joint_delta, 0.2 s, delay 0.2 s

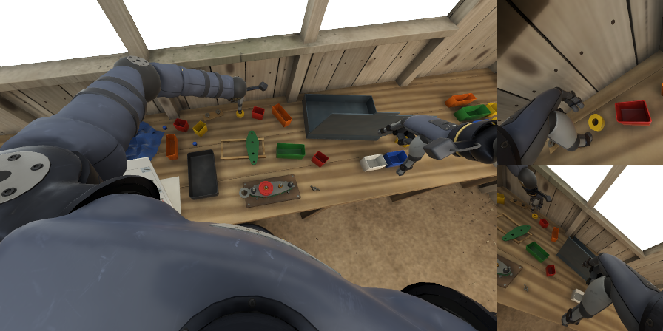R joints 34 69 -32 134 62 -72 30, 437 -241 1182, 0 0 -100, 91 42 -1, 71, tips 15 -12 123, 16 104 124, 6 44 75, -10 40 66, -21 39 60. L joints 69 29 -108 62 40 -52 95, 660 266 922, -1 0 -100, -86 -51 1, 51, tips 15 -14 124, 24 -80 125, 6 -79 125, -10 -40 66, -21 -39 60. Torso joints 900. Base. Head 20 66. Camera 107 19 1588, 38 14 -91, 33 -94 0

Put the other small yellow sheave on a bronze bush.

R499500500500500501500499t499500501i500502499m500500500r500500500l500500500 L478468487442494538505500t500500500r500500500l500500500 B500500500
